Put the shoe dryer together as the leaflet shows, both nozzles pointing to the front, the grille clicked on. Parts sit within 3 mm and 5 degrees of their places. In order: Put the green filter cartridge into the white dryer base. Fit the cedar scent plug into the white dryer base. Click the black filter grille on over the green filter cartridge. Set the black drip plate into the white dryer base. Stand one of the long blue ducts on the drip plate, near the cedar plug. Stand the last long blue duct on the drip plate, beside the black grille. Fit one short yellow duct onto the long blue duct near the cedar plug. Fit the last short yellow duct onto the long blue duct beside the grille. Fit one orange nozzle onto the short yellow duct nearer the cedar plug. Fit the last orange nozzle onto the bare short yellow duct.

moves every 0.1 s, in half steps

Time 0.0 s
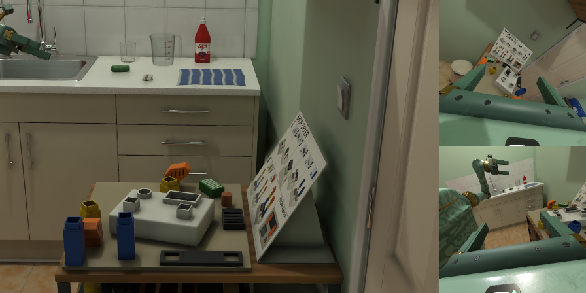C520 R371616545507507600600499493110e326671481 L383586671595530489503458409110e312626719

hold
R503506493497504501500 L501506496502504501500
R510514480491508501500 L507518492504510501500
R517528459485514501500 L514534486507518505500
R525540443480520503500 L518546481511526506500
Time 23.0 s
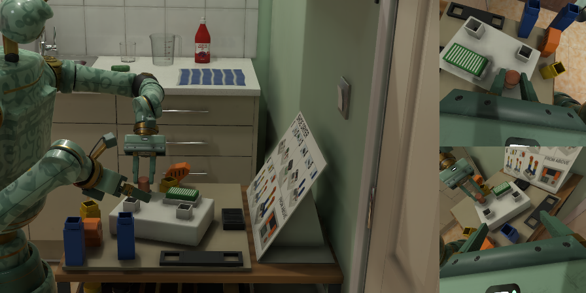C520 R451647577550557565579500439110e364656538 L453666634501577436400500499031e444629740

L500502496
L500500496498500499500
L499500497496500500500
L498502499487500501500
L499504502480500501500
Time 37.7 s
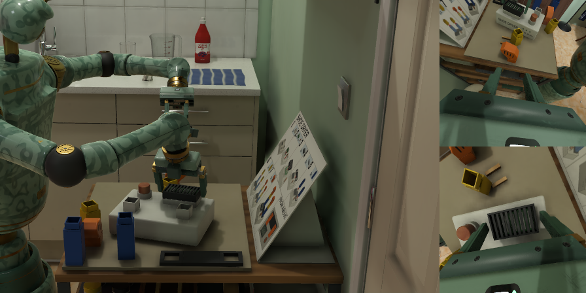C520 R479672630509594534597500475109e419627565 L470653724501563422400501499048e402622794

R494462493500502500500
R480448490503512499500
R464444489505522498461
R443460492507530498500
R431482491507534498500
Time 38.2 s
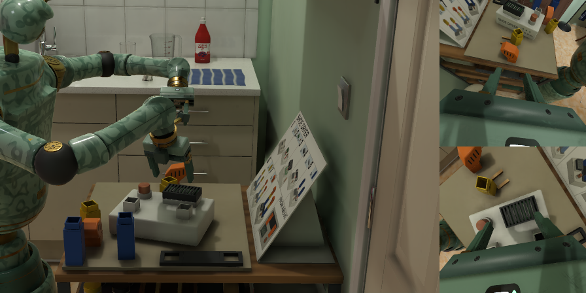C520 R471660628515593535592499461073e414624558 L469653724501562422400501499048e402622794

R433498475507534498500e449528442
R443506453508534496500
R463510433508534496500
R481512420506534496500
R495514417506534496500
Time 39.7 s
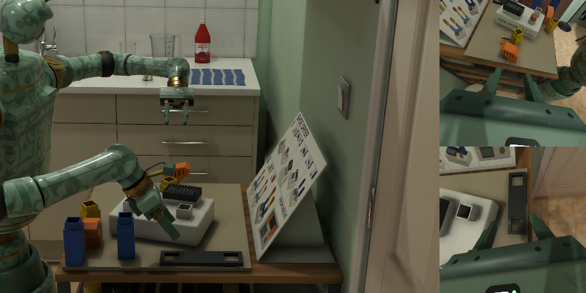C520 R479675581556582512519501402070e386637537 L469653724501563422400501499048e402622794

R558552498499532491500
R540552500498522493500
R525550503
R516540504
R510534502
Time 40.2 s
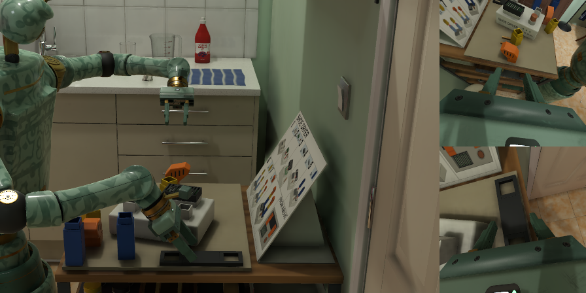C520 R489688580560580502503500400070e393645544 L469653724501563422400501499048e402622794

R506518502
hold
hold
R499502502
R500506500500502500460
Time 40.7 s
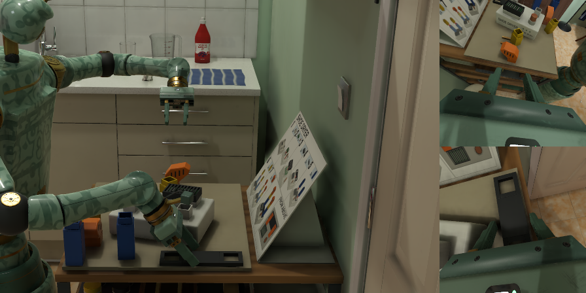C520 R490691581560580502503500400065e393647545 L469653724501563422400501499048e402622794

R500504500500502500460
R499500502500500500460
R499500502500498500490
R500498500500500500490
R500492500500500500490
R500482500
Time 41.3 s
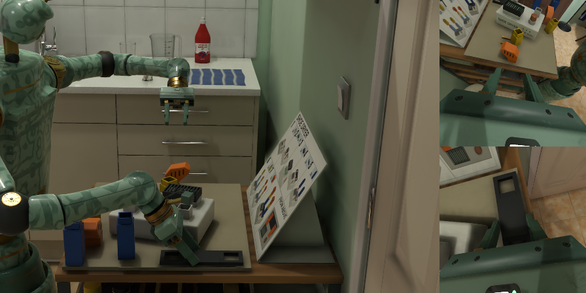C520 R490691581560580502503500400055e393647545 L470653724501563422400501499048e402623794

R500468500
R498464499
R498474499
hold
hold
hold
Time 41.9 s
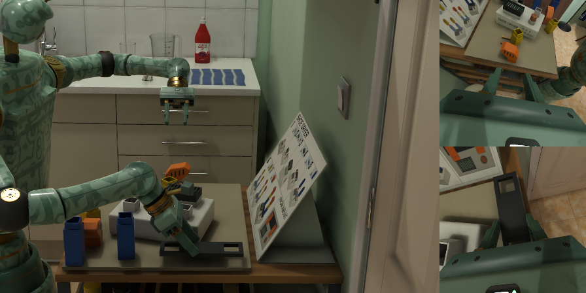C520 R490685581560580502503500400055e394644544 L470653724501563422400501499048e402622794

R497480501500502500500
R497456503500506500500
R494432504500508500500
R488422510500510500500
R468430533500512500500
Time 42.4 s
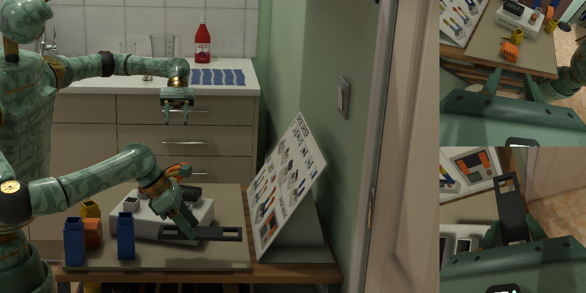C520 R489672582560580499497500400055e396638543 L470653724501563422400501499048e402622794

R449450558500512500500e513466499
R437466571500512500500e517454500
R435476572502514501500e522444504
R434484574501514503500e530442511
R434488574499512502500e538442523
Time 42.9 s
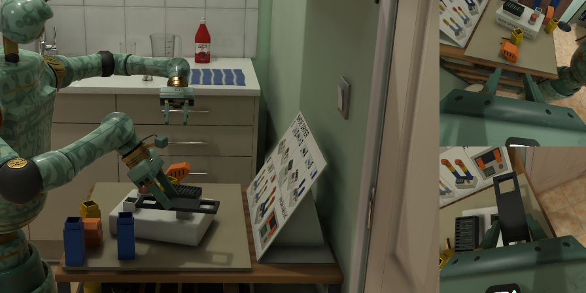C520 R473663599559580491485500401055e401626544 L469653724501563422400501499048e402622794

R435498570499510502500e538446529
R443506560502510501500e536454535
R461516541502508501500e528474528
R479522522499506502500e520488520
R490516509e510494508
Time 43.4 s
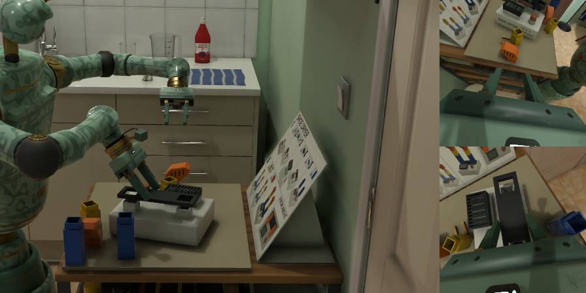C520 R461666612558580486476500403055e409616551 L470653724501563422400500499048e402622794

Re502496501
hold
hold
R499504502
R501508503501500498500e501498503
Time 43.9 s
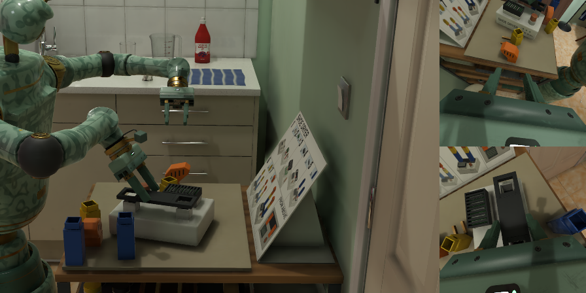C520 R460667613557581486476500403055e409616551 L470653724501563422400501499048e402622794

R499510502e501494503
R498508499e500496500
R498510499
R500508500
R498510499
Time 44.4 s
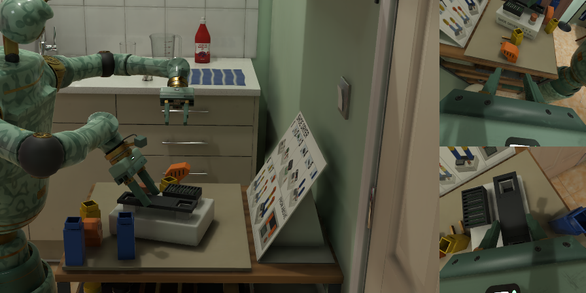C520 R460670613558580486476500403055e410616551 L470653724501563422400501499048e402622794

R498510499
R498506499
hold
hold
R498506499e501494503
